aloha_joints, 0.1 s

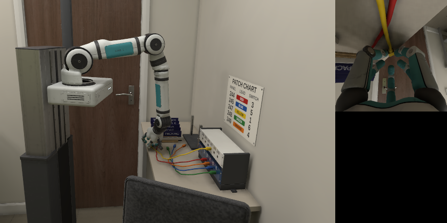R joints -24 70 104 -101 -43 -28, 364 321 32, -33 58 -74, -81 23 54, 33, tips 0 -25 146, 24 -8 146, 14 19 146, -15 20 146, -24 -8 146. Torso joints 868. Base. Camera 500 -1167 651, -2 96 -27, 100 4 5
[-0.423, 1.224, 1.821, -1.767, -0.746, -0.492, 0.21, 0.000, -0.025, 0.146, 0.024, -0.008, 0.146, 0.014, 0.019, 0.146, -0.015, 0.020, 0.146, -0.024, -0.008, 0.146, 0.868, 0.000, 0.000, 0.000]

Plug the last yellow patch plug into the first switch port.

[-0.423, 1.224, 1.821, -1.767, -0.747, -0.493, 0.12, 0.000, -0.017, 0.143, 0.014, -0.005, 0.142, 0.008, 0.010, 0.142, -0.009, 0.012, 0.142, -0.014, -0.005, 0.142, 0.868, 0.000, 0.000, 0.000]
